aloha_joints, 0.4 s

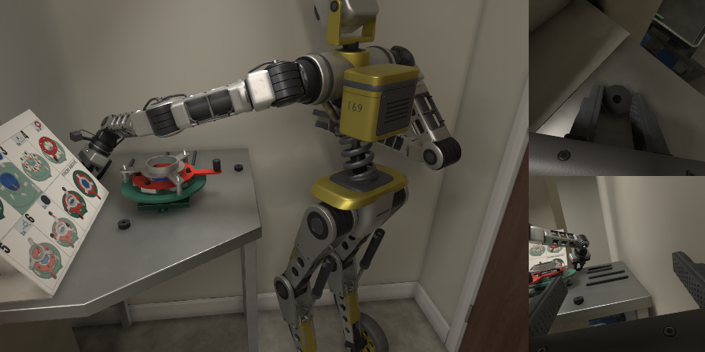R joints -46 -3 13 135 -67 64 -101, 256 -110 138, 60 76 25, 78 -63 5, 110. L joints 63 54 -75 45 -142 72 94, 492 663 20, 0 69 -72, 100 -1 0, 29. Torso joints 439. Base. Camera -626 771 514, 72 -53 -44, -59 -80 -1
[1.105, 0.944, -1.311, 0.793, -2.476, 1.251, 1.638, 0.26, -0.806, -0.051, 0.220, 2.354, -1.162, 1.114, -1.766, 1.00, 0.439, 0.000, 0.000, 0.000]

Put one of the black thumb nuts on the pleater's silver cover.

[1.199, 1.027, -1.288, 0.932, -2.474, 1.386, 1.584, 0.01, -0.806, -0.051, 0.220, 2.353, -1.162, 1.114, -1.766, 1.00, 0.439, 0.000, 0.000, 0.000]
